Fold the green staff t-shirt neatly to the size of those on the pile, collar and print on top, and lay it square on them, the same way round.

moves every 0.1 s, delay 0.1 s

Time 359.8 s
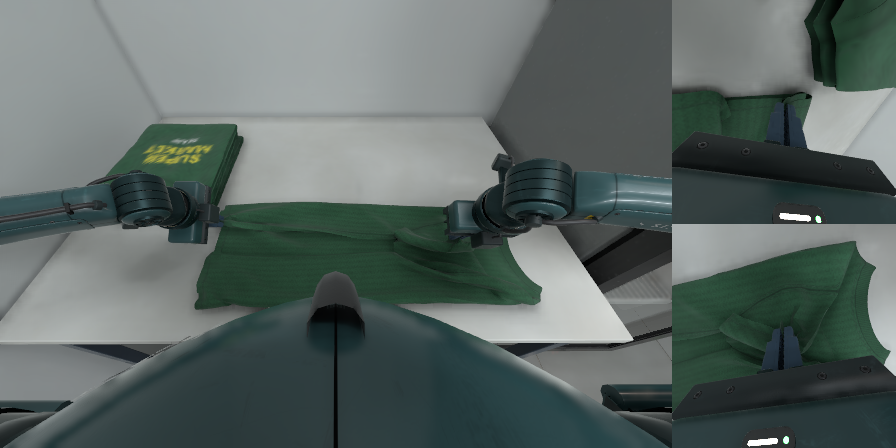C552 R560603323502593537600500495003e626538272 L434612338502587550501450587004e373543269 E500552

R499502483492500501500 L500501498
R500502484492500501500
R500501487492500500500
R499501489493500500524 L500500499500500500522
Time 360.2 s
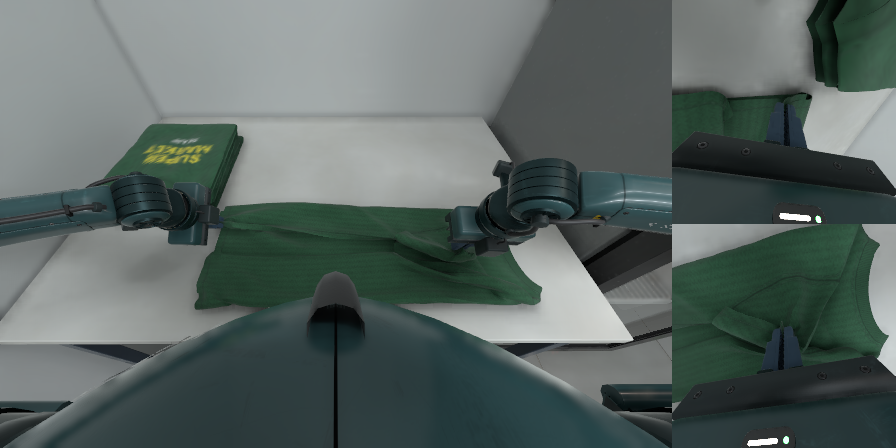C552 R560604317501596528600500495003e627538271 L434612338502587550501450587004e373543269 E500552

R499501493495500500500
R500501495
R500500497
R500499497500500500508 L500500500500500499506
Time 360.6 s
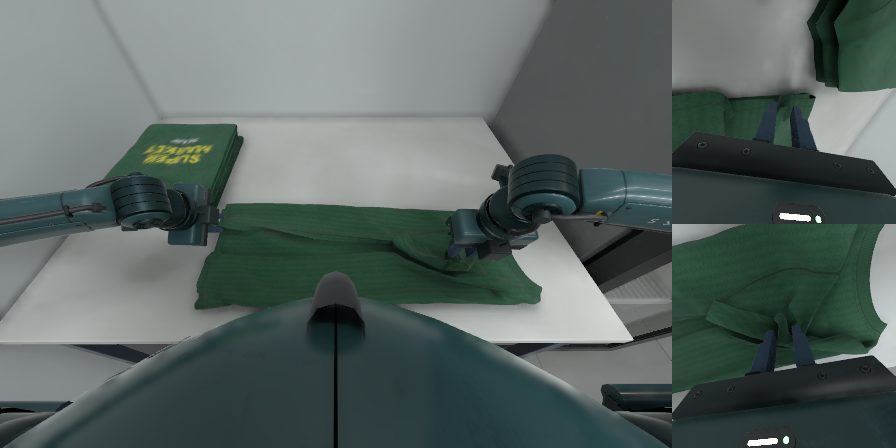C552 R560604313501598521600500495027e627538271 L434612337502587550501450587024e373543269 E500552

R500496498 L499497499
R500493498 L499493497499499500500
R500489496499500500500 L500489494499499500500
R500485495 L499486492499498499500
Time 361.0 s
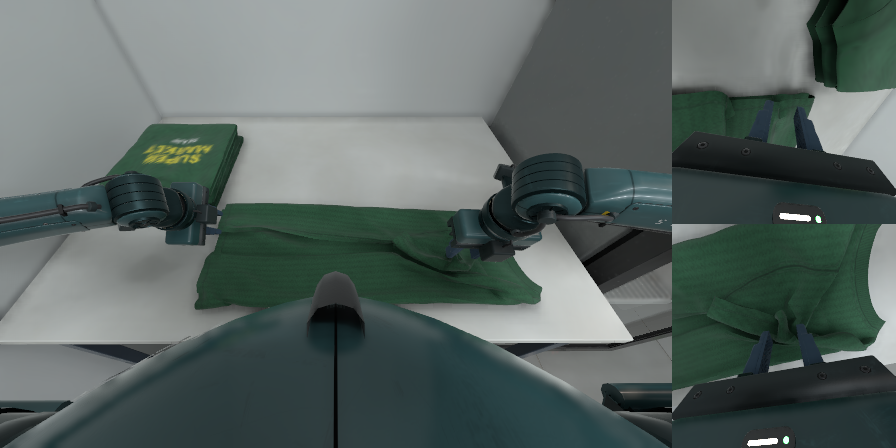C552 R560603312501598521600500495035e627538270 L434611337503587549500451587030e373543268 E500552

R499481495499500500500 L498482491498498499500
R499481495 L499480491498498499500
R499484496499500500500e500490500 L500482492498498499500e498497495
R499487496498500500515 L499485494498497499526e498495496
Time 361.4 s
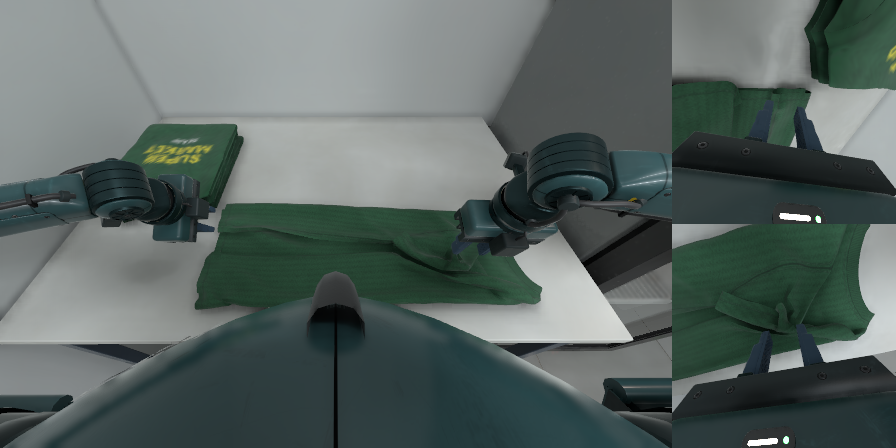C552 R560595310501598520600500495035e628535269 L433604333502588547497453588030e371540265 E500552

R497491498 L499490496497495498500e500495500
R494495500 L500493499497491497500e501495504
R488498502 L501496500497488497500
R482498503501500500500 L502496501496485496500
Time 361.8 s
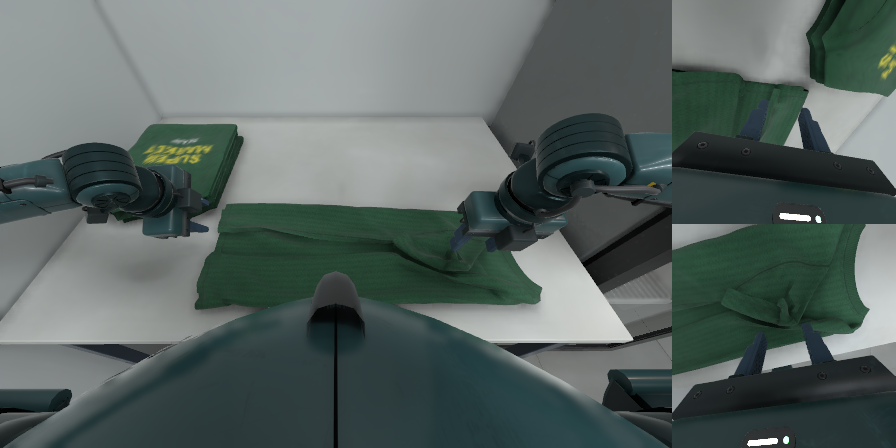C552 R558591309501598518600500495050e627532270 L433598331501590544489456589048e371538264 E500552

R474498503 L504496501496484495500
R469499504501500500500 L506497502496484495500
R464499505 L507498502496484496500
R461499506501500500500 L508497503496484496500
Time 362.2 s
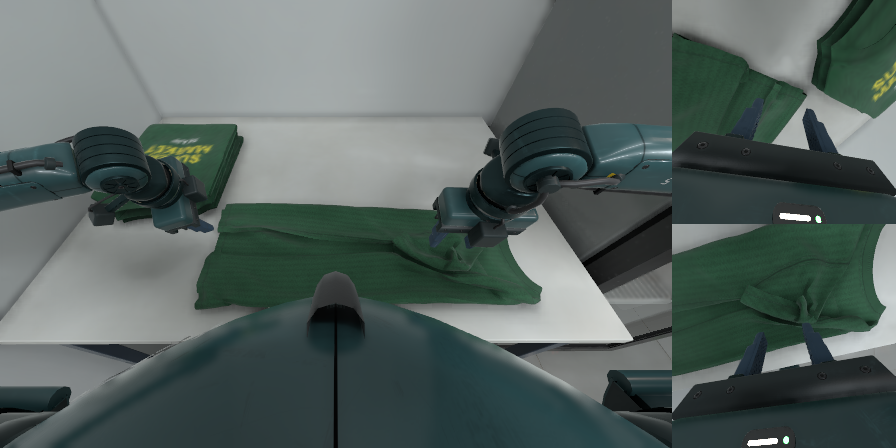C552 R548590311501598519600500495050e620531282 L435597332497592539465463586056e373538269 E500552

R459499505 L510497504496484496500
R459500504501500500506 L511498505496484496500
R460500504e461497529 L513498506496484495500
R463499504502500500500e462496524 L514498507496484495500
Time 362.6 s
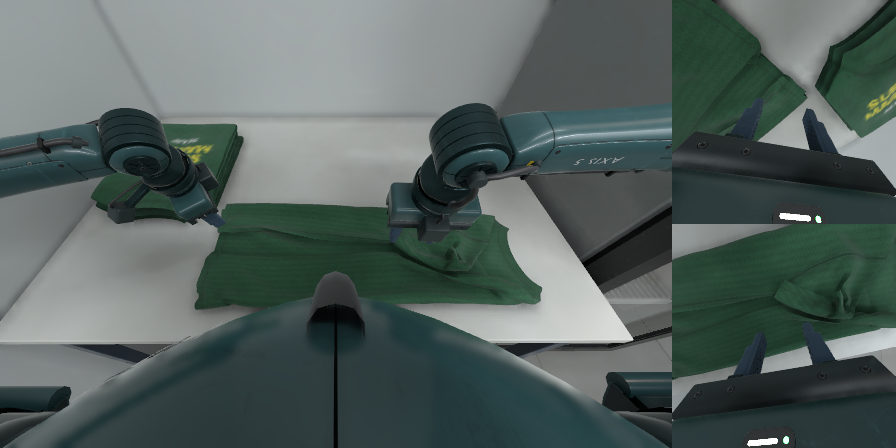C552 R530590313501598520600500495056e604531298 L439596333494594532443470577056e377538277 E500552

R464499502504500500500e463497521 L516498508496484496500
R465501501505500501500e464497517 L517498509496484496500
R465501500505500501500e463498515 L518498510496484495500
R464501499505500500500 L520498511496484495500
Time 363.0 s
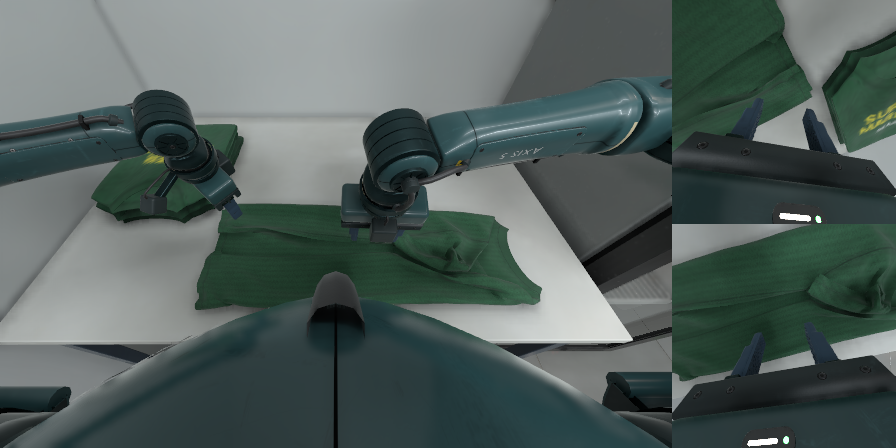C552 R514590314501597524600500495056e588529307 L446595337493597525425479562056e383539286 E500552

R463502497505500500500 L521498512496484496500
R464503495506500500500 L522499513496484496500
R463503494506500500500 L524499515496484495500
R462503493505499500500 L525499516496484495500
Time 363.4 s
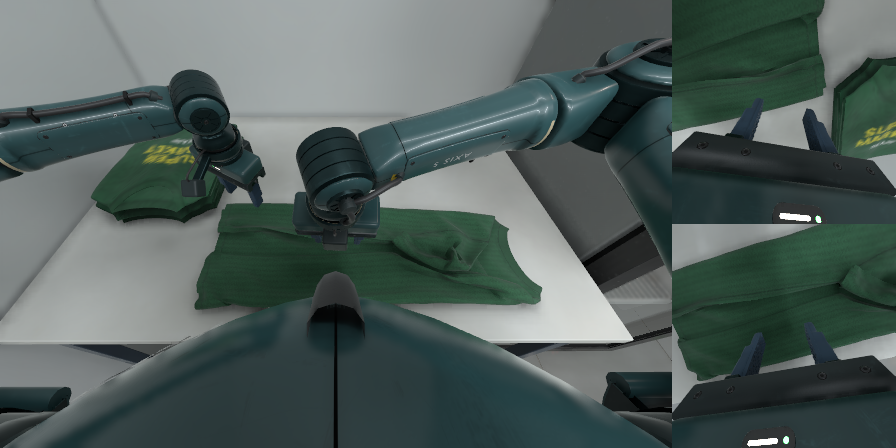C552 R499591312502595532600500495056e570529312 L455594342494598518411487543056e392539294 E500552

R462503493505499500500 L525499518496484496500e525499518
R463503492505500500500 L526499519497484496500e526498517
R465504492505500500500 L525499518497486496500
R471504493504500500500 L521500516497488496500
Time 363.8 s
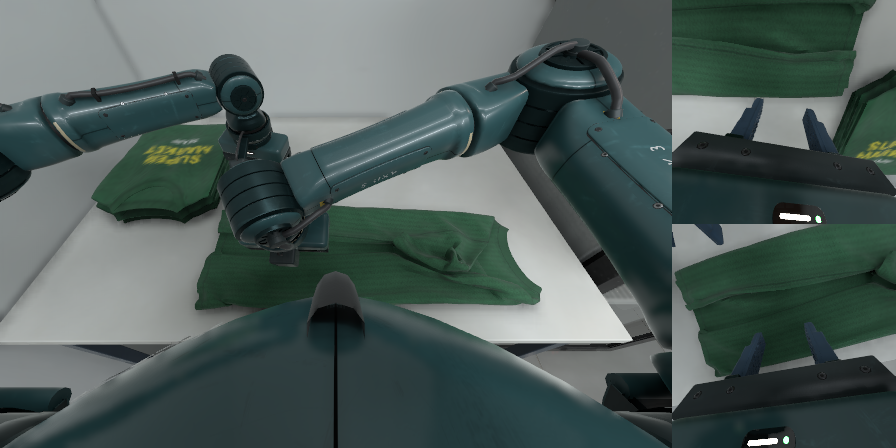C552 R482593309502592539600500495056e551531313 L466594349497599510402495520056e403540303 E500552

R478503494503500500500 L517500513498491497500
R484502496502500501500 L512500509499494498500
R491501498 L506500504500496499500
hold
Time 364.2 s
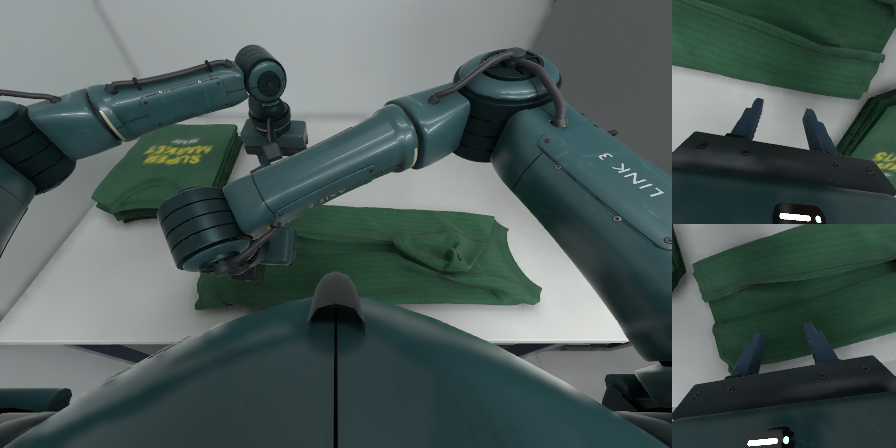C552 R472594307502590543600500495056e539532311 L473594355500600507400500506056e412541307 E500552

L500500500
hold
hold
B498504500
B495512499
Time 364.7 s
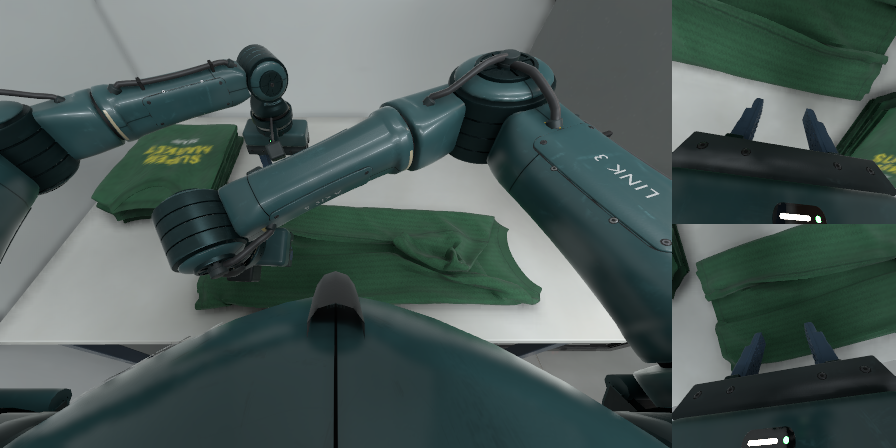C552 R471594306502590543600500495056e539532311 L474594355501600507400500505056e412541307 E500552

B491520498
R499500499501500499500 B488527497
B486530497
B485531497
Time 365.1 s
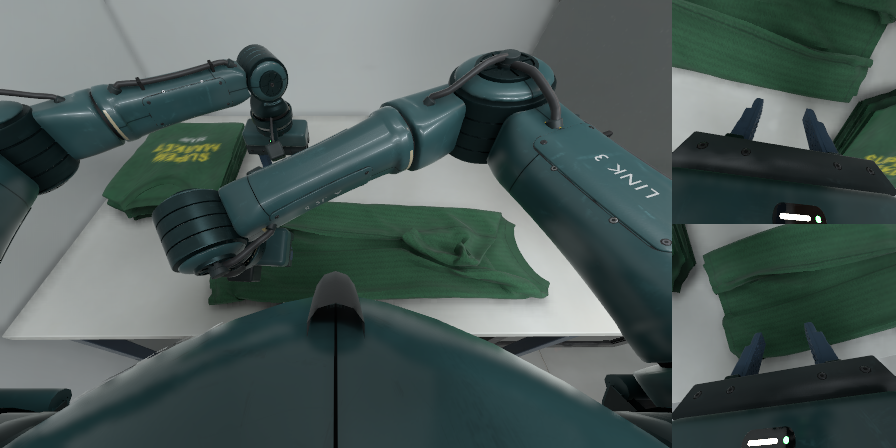C552 R471594306502590544600500495056e539532311 L474594355500600507400500505056e412541307 E500552

B486529498
B488526498
B492519498
B495511499
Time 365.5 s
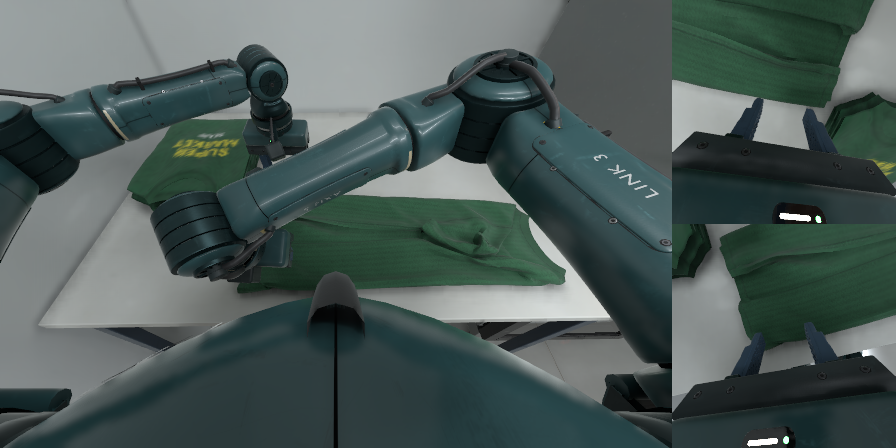C552 R471594306503590544600500495056e539532311 L474594355501600507400500505056e412541307 E500552

hold
hold
hold
hold
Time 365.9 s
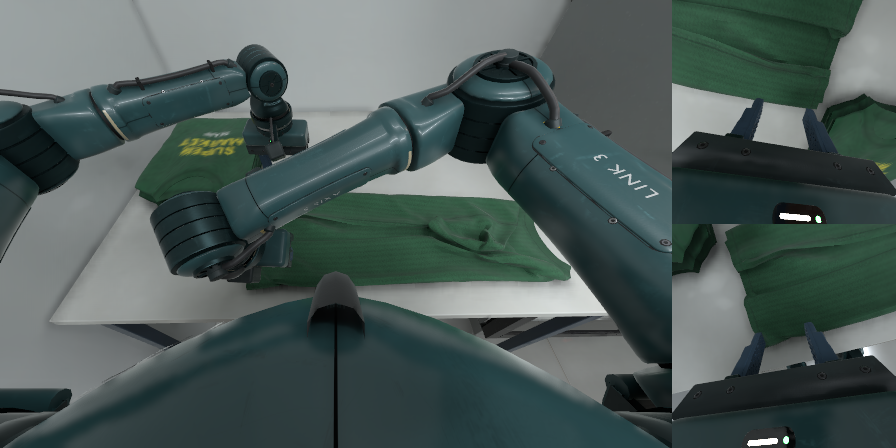C552 R471594306503590544600500495056e538532311 L474594355501600507400500505056e412541307 E500552

hold
hold
R500496500e500496500 L500496500e500496500
R500489500e500489500 L500489500e500489500
R500481500e500481500 L500481500e500482500
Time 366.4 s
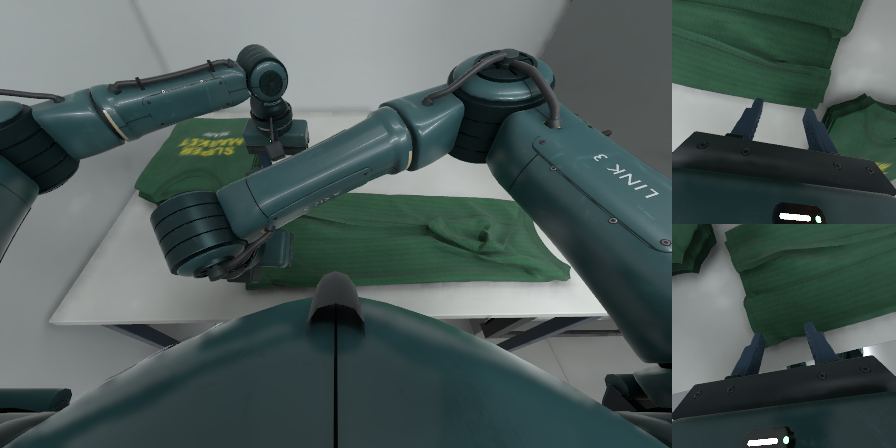C552 R471594306502590544600500495056e538531311 L474594355500600507400500505056e412541307 E500552

R500475500e500477500 L500475500e500477500
R500473500e500475500 L500473500e500475500
R500475500e500476500 L500474500e500476500
R500478500e500478500 L500478500e500478500
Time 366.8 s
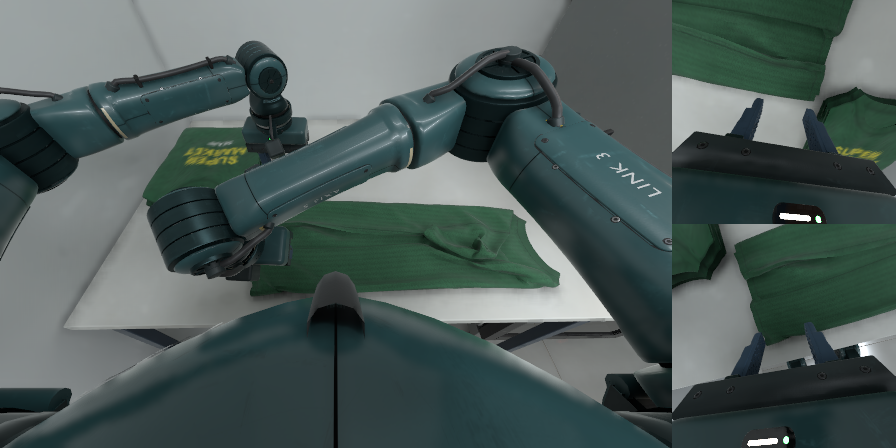C552 R471593306502590544600500495056e538531311 L474593355501600507400500505056e412540307 E500552

R500484500e500481500 L500485500e500481500
R500493500e499490500 L500493500e500489500
hold
hold
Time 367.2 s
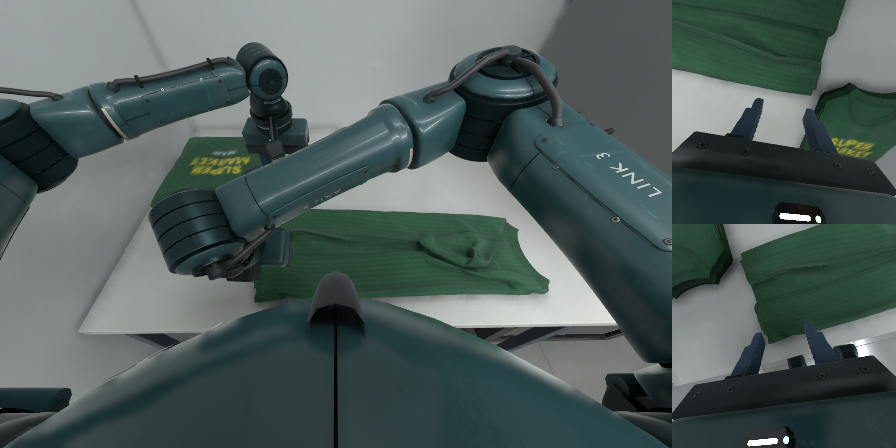C552 R471594306502590544600500495056e538531311 L474594355500600507400500505056e412541307 E500552

hold
hold
R497505501500500500492 L497506500500500500492
R493512502500500499500 L493513501500500499500
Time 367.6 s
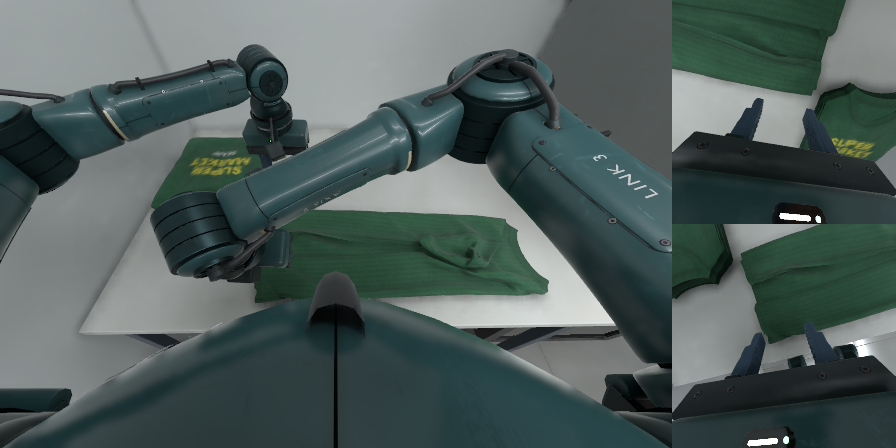C552 R471594306502590544600500495056e538532311 L474594355501600507400500505056e412541307 E500552

R489520504500499498500 L487522503500499499500
R487526505501499498500 L484527503500499498500
R485531505501499499500 L482532503500499498500
R484532505501498498500 L481534504500499498500
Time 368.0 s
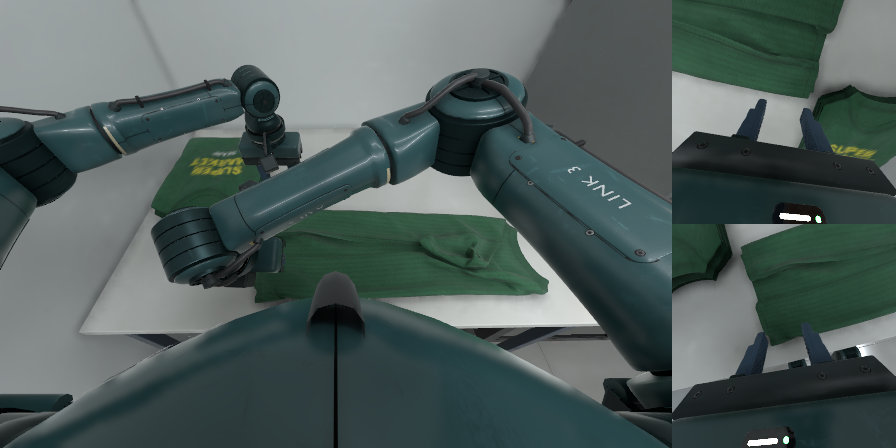C552 R467602308504590544600497496048e533536310 L469603356502600507400502504048e409545305 E500552

R485532505501498498500 L482534504500499498500
R486531504501499498500e487523492 L484532503500499498500
R489528504501499498500e491528492 L488530502500499497500
R491527503501498498500e493530491 L490528502500498497500
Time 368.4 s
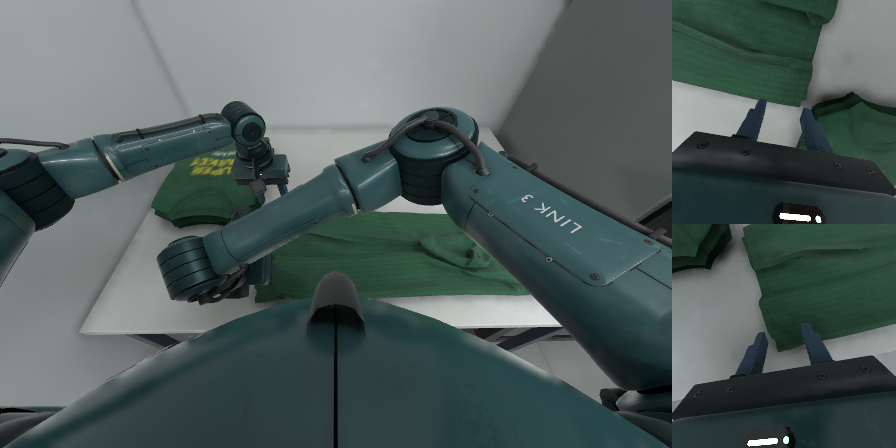C552 R461616310506589546600494498048e526545306 L462617357505600507400505502048e405552302 E500552

R494526502e497528492 L492525501
R496524501501499499500e499526492 L495523501501499499500
R498521501e500525492 L498521500
R498520501e500519493 L498519501
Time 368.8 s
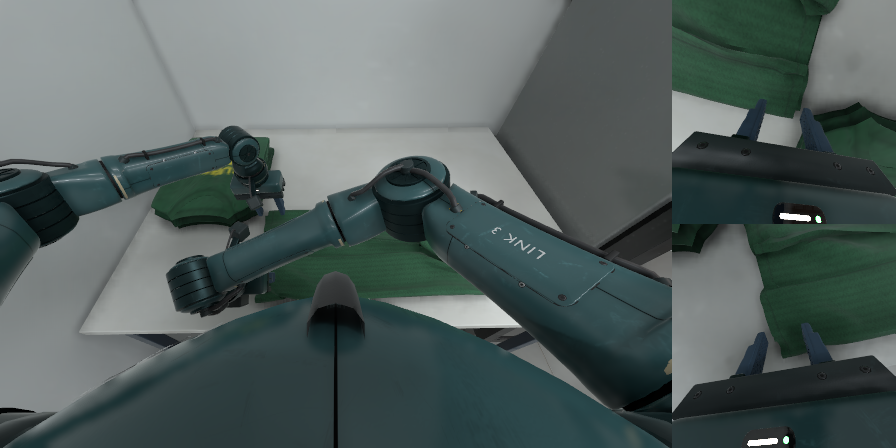C552 R458627311508588547600492500048e524557303 L458629358508599507400508500048e404557299 E500552

R499517501 L499516500
R499513500 L499513500
R499509500 L499509500
R500507500 L500506500
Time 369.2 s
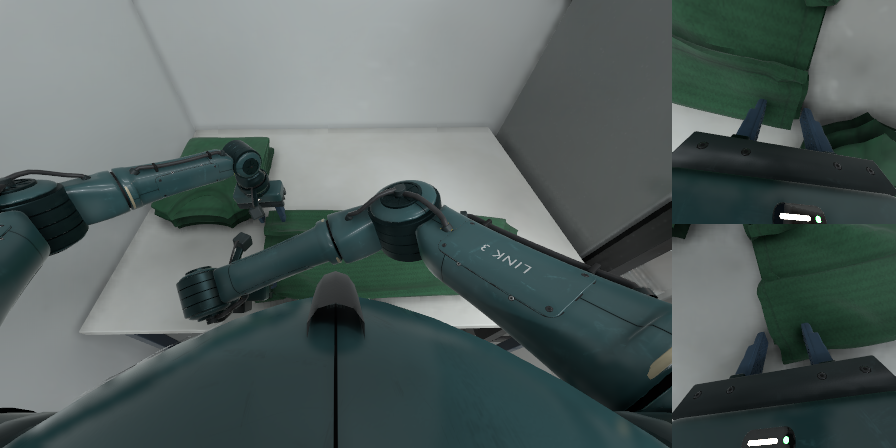C552 R457635311508588547600491500048e523563300 L458636358508599507400508500048e405560299 E500552

hold
hold
hold
hold
R502504500499500497490 L502502500500500498490
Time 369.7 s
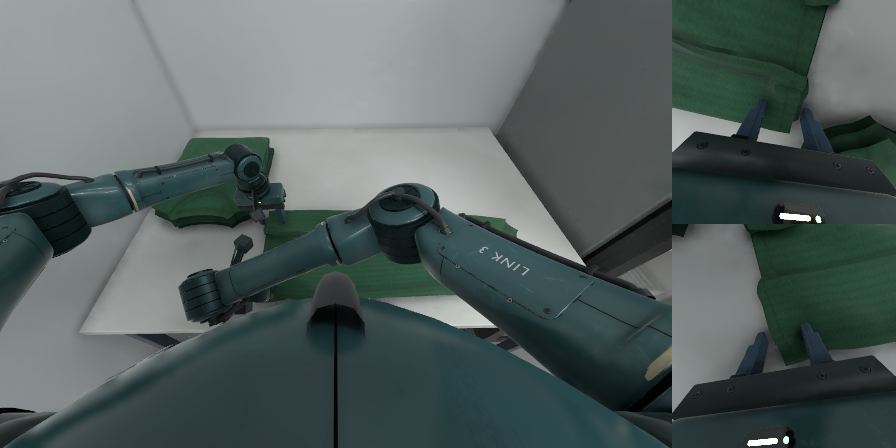C552 R457636311507587548600492499048e523563300 L457637358508599508400508500048e405561299 E500552

R505504500499500495481 L504502500500500498490
R506504500 L506503500499500498490
R508505500499500498470e505506500 L508502500499500499490
R509505500e506505501 L509502500500500499490
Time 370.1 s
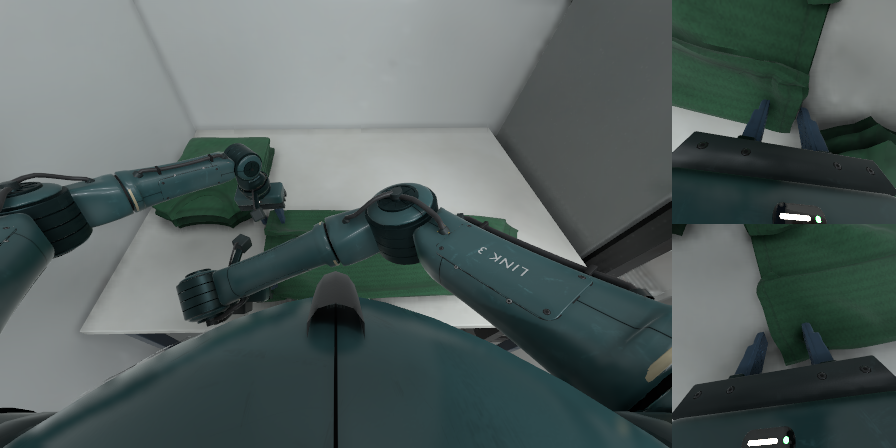C552 R458635311509587548599490500045e523563300 L458637358509599507400510500040e406561299 E500552

R510504500499500497468 L508502500500500499490
R509502501 L507501500
R507502501499500499490 L506500500
R504501501499500500493 L505500500e501497502
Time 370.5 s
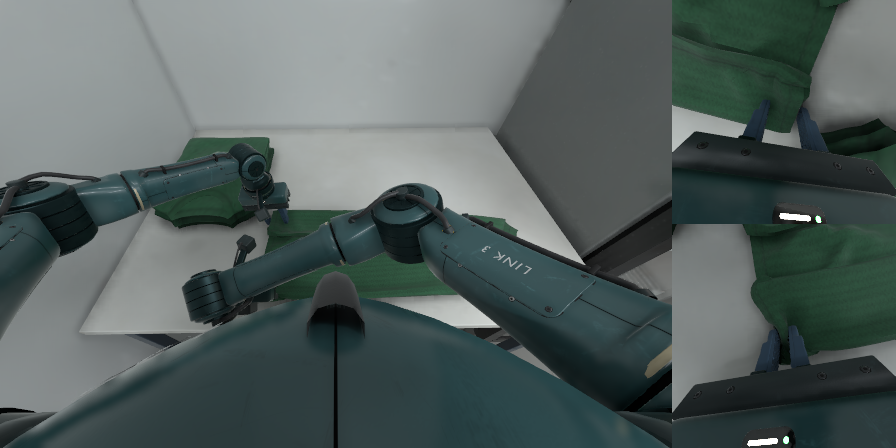C552 R460635311511587548599488500011e524564301 L461637358510599507400510500036e407562300 E500552

R502501500499500500493 L501499500500500500490
R502501500499501499493 L500499500500500500490
L499500500500500500490
R500502500500500500500 L499501501500500500490
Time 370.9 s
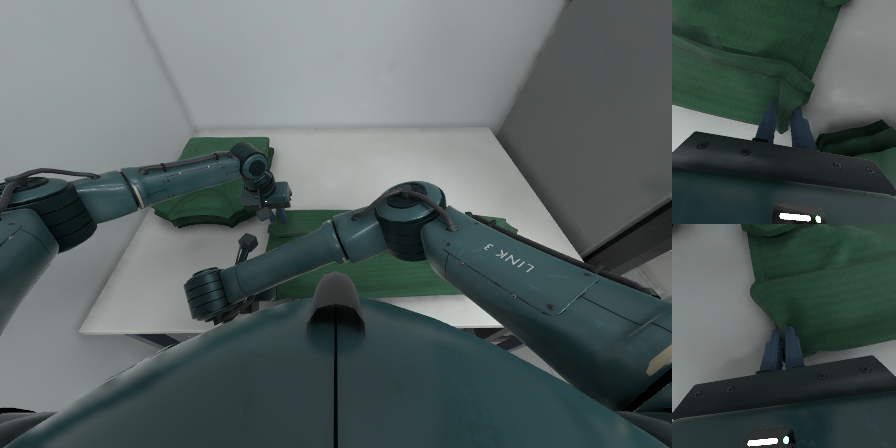C552 R461635311511588547599488500006e525564301 L462636358510599507401510500016e407561300 E500552

L499501500500500500494
L500501500500500500495
hold
hold
R500497500 L500497500
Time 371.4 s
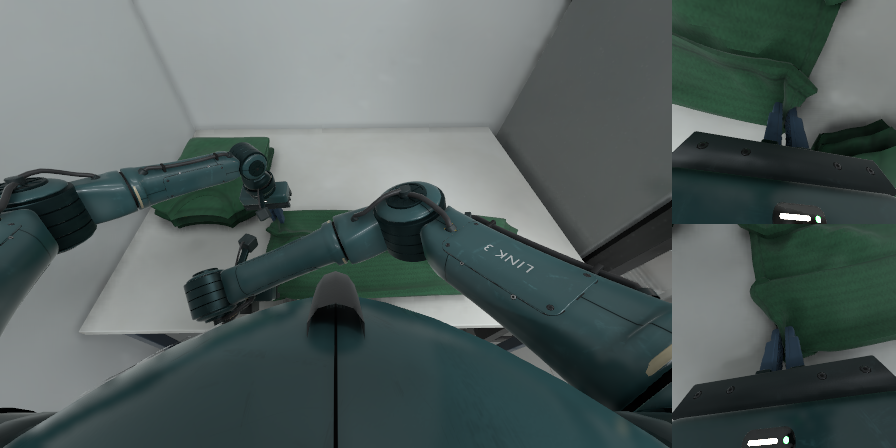C552 R461635311511587547599488500006e525564301 L462636358511599507401511500007e407561300 E500552

R500492500499500501500 L499492500500500501500
R500486500500500502500 L499485500
R500481500500500502500 L500479500500500502500
R500476500500500503500 L500475500500500502500
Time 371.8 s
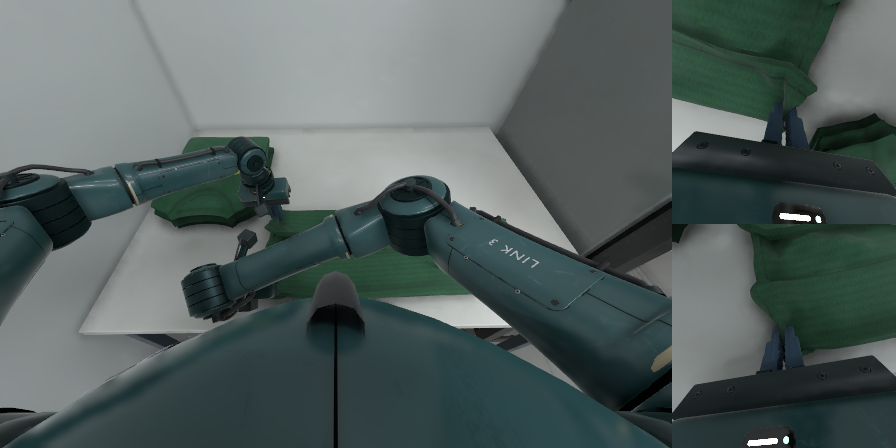C552 R461631311509588547599490500005e526562302 L461632358509599507400509500007e406559300 E500552

R500474499500500503500 L500474500500500502500
R499475499500500502500 L499475500500500502500
R499478500500500502500 L499478500
R499484500 L499484500500500501500
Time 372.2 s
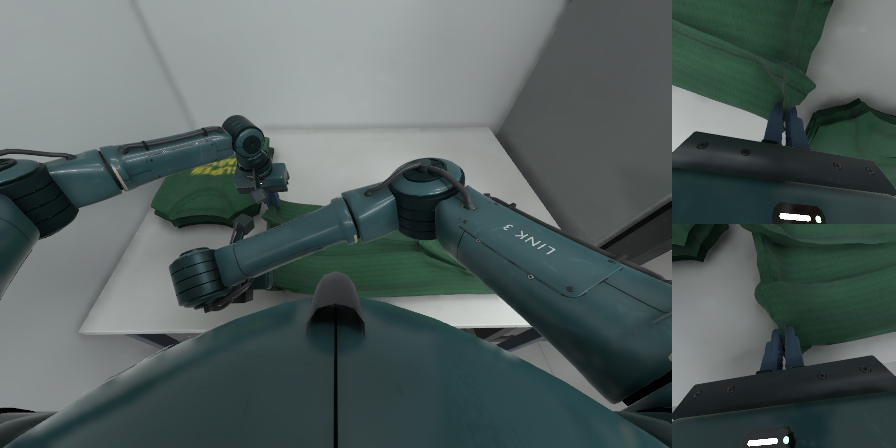C552 R461620311506588547600493500005e529557305 L461621358506600507400506500007e405554301 E500552

R500489499500500501500 L500489500
L500494500500500501500
R500498500
hold
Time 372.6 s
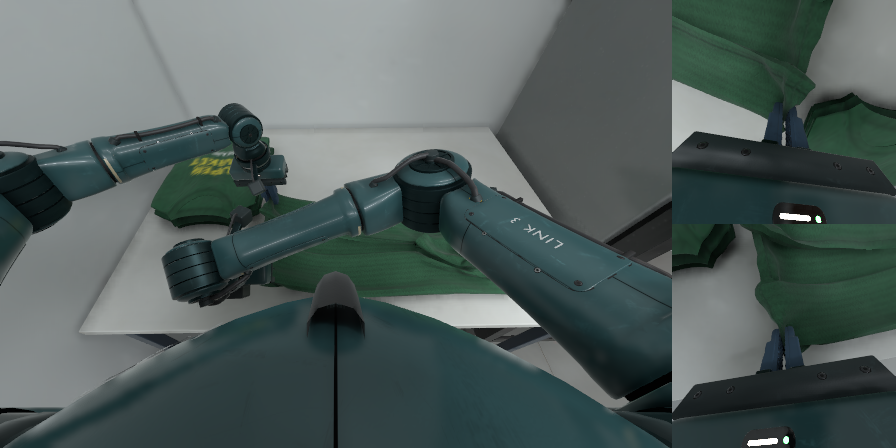C552 R461616311504588547600495500005e530555306 L461617358505600507400505500007e404552301 E500552

hold
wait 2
R499497500 L498496500
R497493500500500501500 L497492500500500501500
R495488500500500502500 L495487500500500502500e498490501
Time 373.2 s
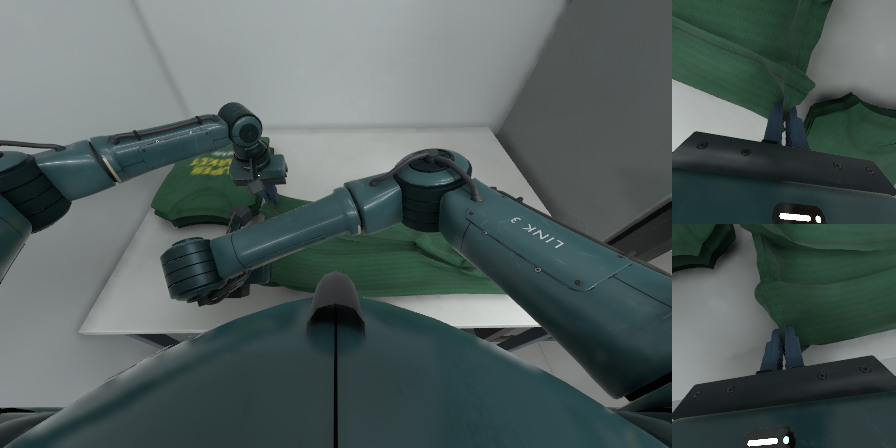C552 R460615311504588547600495500005e530555306 L461616358505600507400505500007e404552301 E500552

R493484500500500502500 L494484500500500502500e497487501
R492480500500500503500 L492479501500500503500
R491478500500500503500 L491477500499500503500
R492476501500500503500 L491476500500500503500
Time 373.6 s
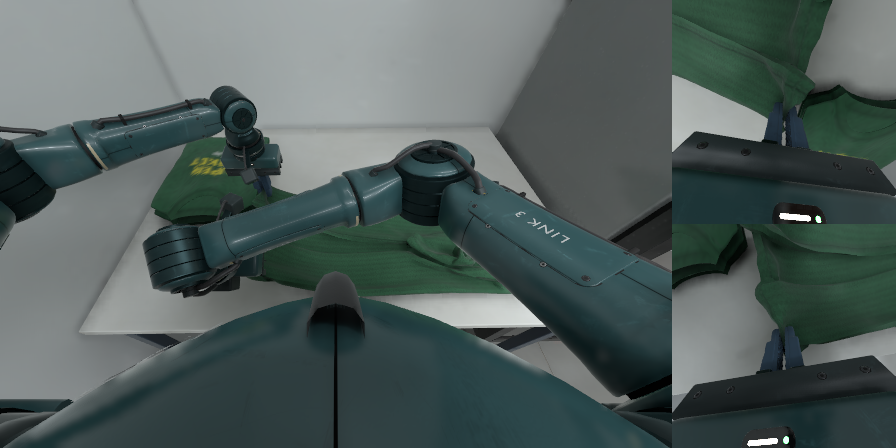C552 R458608311501588547600499500005e529552306 L458608358501600507400501500007e403547302 E500552

R492476501500500503500 L492476500500500503500
R493475500500500503500 L493475500500500504500
R493475500500500503500 L494474500500500504500
R494475500500500503500 L494475500500500503500
